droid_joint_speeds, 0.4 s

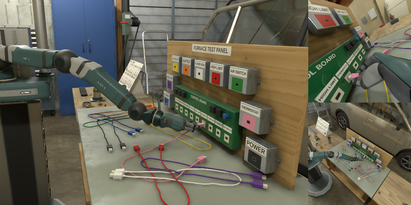R joints -56 85 42 -23 82, 517 745 56, -8 95 -29, 100 7 -4, 5, tips 15 33 124, 16 60 125, 6 45 63. Torso joints 658. Base. Camera 1405 291 395, -92 29 -24, 30 95 0

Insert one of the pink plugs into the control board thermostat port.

[-0.01, 0.00, -0.02, 0.02, -0.02, 1.00, 0.000, 0.000, 0.000, 0.000, 0.000, 0.000, 0.000, 0.000, 0.000, 0.000, 0.000, 0.000, 0.000]
